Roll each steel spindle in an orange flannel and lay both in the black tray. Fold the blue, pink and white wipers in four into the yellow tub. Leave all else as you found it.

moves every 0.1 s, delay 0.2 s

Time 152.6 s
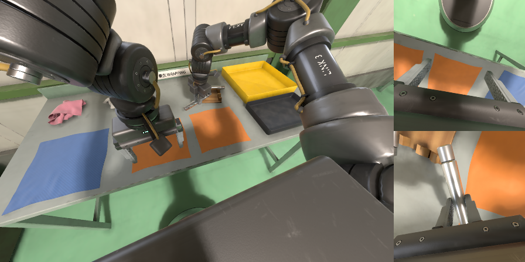C551 R500611390494599514568515428024e556519353 L474575296500600500407500463110e416484281 E478552

R482498475498483498500
R483498476498483498500
R483499476498482498500
R483499476498482498500
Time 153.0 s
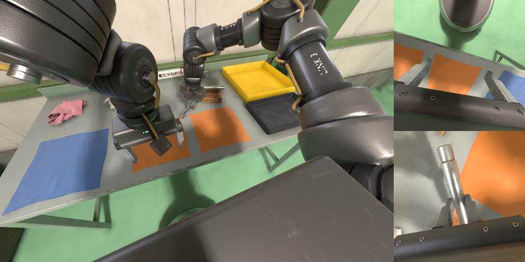C551 R493611379494599510585510448024e550518352 L475575296500600500407500463110e416484281 E478552

R482499475498483497500
R482499475499483497500
R483499476499483498500e480493493
R483498476498483498500
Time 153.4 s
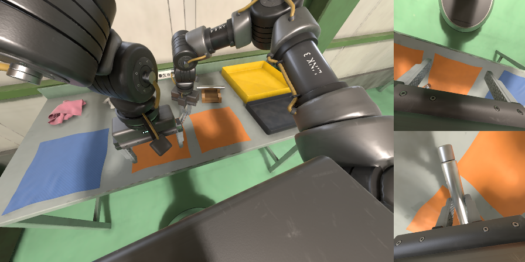C551 R485612369496600505596506471024e543517351 L474575296500600500407500463110e416484281 E478552

R484498476498483498500
R483500475498482498500
R482504475498482498500
R482509475499483499500
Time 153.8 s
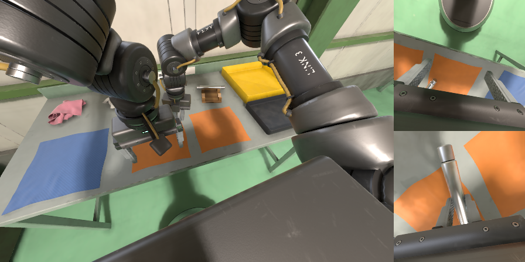C551 R478612360498600502600502496024e535514348 L474575296500600500407500463110e416484281 E478552

R484516477500485500500
R487521480500487500500
R492521487500492500500
R497517494500497500500
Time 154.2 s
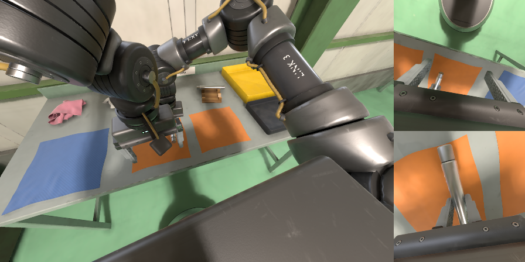C551 R471617350500600500598500521024e526517346 L475575296500600500407500463110e417484281 E478552

R500509499
hold
hold
hold
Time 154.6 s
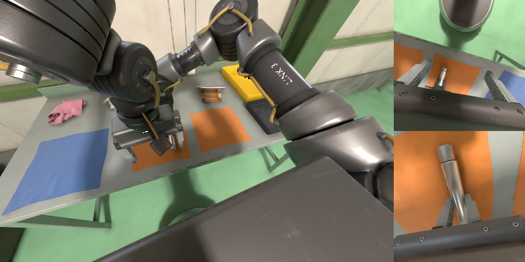C551 R469625346500600500596500528024e522522346 L475575296500600500407500463110e416484281 E478552

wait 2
R500499500
R500500499
R500501499
R500501499
